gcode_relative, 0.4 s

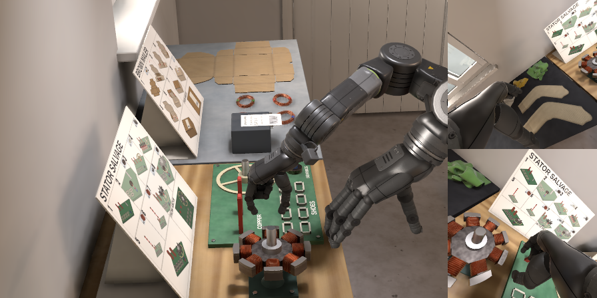R 654 -170 121, 0 0 -100, 100 -7 0, 26, tips 15 18 124, 15 75 125, 6 43 74, -10 40 66, -21 39 60. L 527 283 360, -1 0 -100, -100 0 1, 96, tips 15 12 123, 21 -106 124, 4 -106 125, -13 -107 122, -28 -104 102. Base. Camera 723 1145 939, 1 -89 -45, -100 1 -5

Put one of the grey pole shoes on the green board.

T1 G91 G1 X-2.5 Y26.1 Z-0.9 A0.4 B-0.4 C1.2 S26.4
T2 G91 G1 X0.2 Y0.5 Z-0.2
